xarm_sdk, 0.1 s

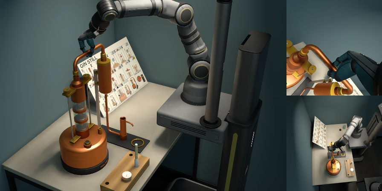R 415 314 1207, -5 -5 -100, 100 -1 -5, 0, tips 14 30 103, 18 42 103, 4 42 104. Base. Camera -402 1390 1841, 40 -75 -53, -88 -47 0
arm.set_servo_cartesian([414.8, 314.1, 1206.9, -177.2, 3.0, 89.8])
arm.set_gripper_position(0)
arm.move_thumb(14.3, 30.0, 103.3)
arm.move_index(17.6, 42.2, 103.5)
arm.move_middle(3.6, 41.6, 104.0)
base.move(0.0, 0.0, 0.0)

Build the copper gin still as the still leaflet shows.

arm.set_servo_cartesian([414.3, 315.2, 1202.4, -177.2, 3.3, 89.8])
arm.move_thumb(14.8, 33.5, 102.4)
arm.move_index(17.3, 39.2, 102.3)
arm.move_middle(3.6, 40.9, 103.6)
base.move(0.1, 0.0, 0.0)
